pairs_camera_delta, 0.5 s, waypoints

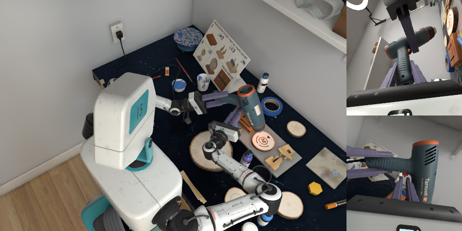R 302 -25 1291, 57 -66 48, 77 23 -59, 12. L 247 -84 1299, 91 -18 -38, 41 52 75, 42. Base. Camera 1197, 0 -59 -81

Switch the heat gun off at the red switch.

R: position x=-5 y=-5 z=-2 rotation rx=+0.0 ry=+0.0 rz=-0.1 | L: position x=+0 y=-1 z=-2 rotation rx=-0.5 ry=+0.7 rz=-0.5 grip=-10 | base forward=+0 left=+0 turn_left=+0.0
